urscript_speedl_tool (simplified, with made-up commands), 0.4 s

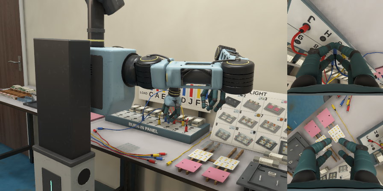R 284 271 1047, -20 98 -7, -34 0 94, 16, tips 19 -16 131, 19 16 131, -19 16 131, -19 -16 131. L 149 401 1293, -7 97 22, -99 -4 -16, 0, tips 19 3 131, 19 -6 132, -19 -8 131, -19 8 132. Base. Camera 504, 1 22 98, 100 -3 0

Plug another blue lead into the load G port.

right: speedl(in_tool([0.000, 0.000, 0.000, 0.00, 0.00, 0.00]), a=5)
right: rq_move(219)
right: set_thumb([0.000, 0.000, 0.000])
right: set_index([0.000, 0.000, 0.000])
right: set_middle([0.000, 0.000, 0.000])
right: set_ring([0.000, 0.000, 0.000])
left: speedl(in_tool([-0.013, -0.001, 0.025, 0.00, 0.00, 0.00]), a=5)
left: rq_move(255)
left: set_thumb([0.000, 0.000, 0.000])
left: set_index([0.000, 0.000, 0.000])
left: set_middle([0.000, 0.000, 0.000])
left: set_ring([0.000, 0.000, 0.000])
set_base([0.000, 0.000, 0.000])
